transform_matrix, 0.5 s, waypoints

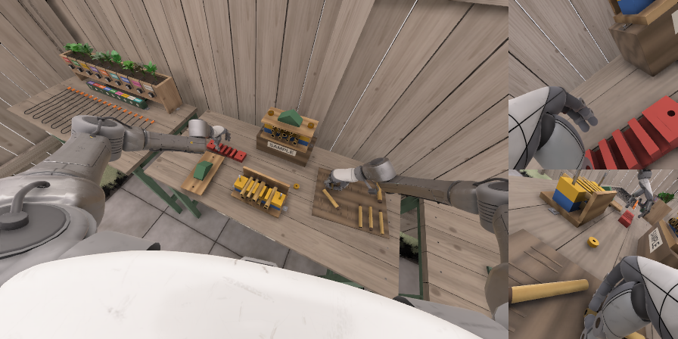R 587 -293 13, -1 0 -100, 18 98 0, 0, tips 18 39 123, 20 61 124, 7 47 73, -11 44 65. L 727 307 60, 4 -1 -100, -96 28 -4, 68, tips 12 -9 134, 25 -94 135, 7 -93 135, -11 -43 72. Base. Camera 127 13 770, 54 11 -83, 19 -98 0
right matrix: -0.983 0.181 -0.006 0.587 0.181 0.983 0.001 -0.293 0.006 0.000 -1.000 0.013; gripper: 0.000; thumb: 0.018 0.039 0.123; index: 0.020 0.061 0.124; middle: 0.007 0.047 0.073; ring: -0.011 0.044 0.065
left matrix: -0.278 -0.960 0.035 0.727 -0.961 0.278 -0.013 0.307 0.003 -0.038 -0.999 0.060; gripper: 0.068; thumb: 0.012 -0.009 0.134; index: 0.025 -0.094 0.135; middle: 0.007 -0.093 0.135; ring: -0.011 -0.043 0.072
base: 0.000 0.000 0.000

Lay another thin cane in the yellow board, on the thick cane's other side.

right matrix: -0.980 0.199 -0.006 0.574 0.199 0.980 0.000 -0.278 0.006 -0.001 -1.000 0.072; thumb: 0.019 0.049 0.119; index: 0.021 0.052 0.119; middle: 0.007 0.049 0.068; ring: -0.011 0.045 0.061
left matrix: -0.278 -0.960 0.035 0.727 -0.961 0.278 -0.013 0.307 0.003 -0.037 -0.999 0.060; index: 0.025 -0.093 0.135
